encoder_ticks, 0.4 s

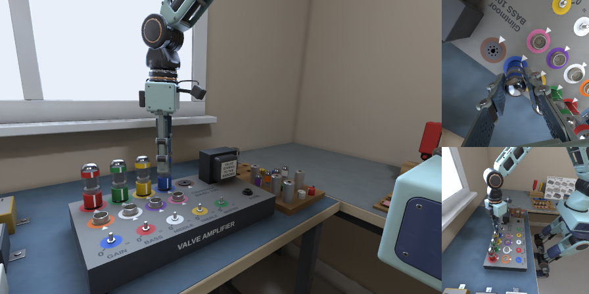R joints -7 43 16 93 -14 46 -27, 541 167 125, 0 1 -100, -83 56 1, 30. Torso joints 388. Base. Camera 51 382 297, 76 -60 -24, -61 -79 5
1972,2537,2228,3106,1885,2574,1736,30,388,0,0,2048

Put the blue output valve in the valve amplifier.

1969,2561,2224,3099,1878,2559,1732,19,388,0,0,2048
